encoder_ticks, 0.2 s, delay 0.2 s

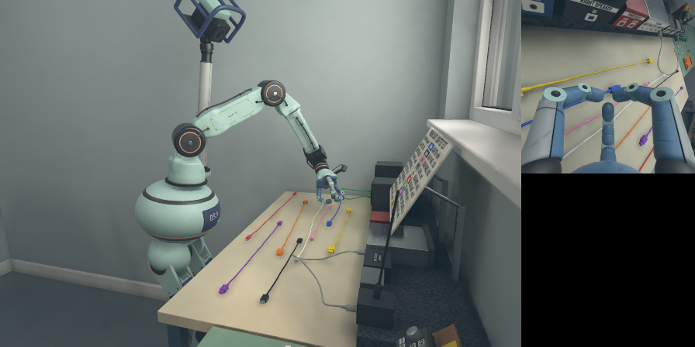R joints -37 52 90 114 -65 36, 517 166 76, 40 -68 -61, -72 -65 25, 15, tips 0 -15 133, 13 8 133, -13 8 133. Torso joints 286. Base. Camera 692 -1206 487, -32 92 -21, 95 32 -3
1627,2635,3076,3342,1307,2463,15,0,-15,133,13,8,133,-13,8,133,286,0,0,2048

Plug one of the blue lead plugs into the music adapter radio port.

1702,2652,2934,3632,1276,2359,15,0,-15,133,13,7,132,-13,7,132,286,0,0,2048
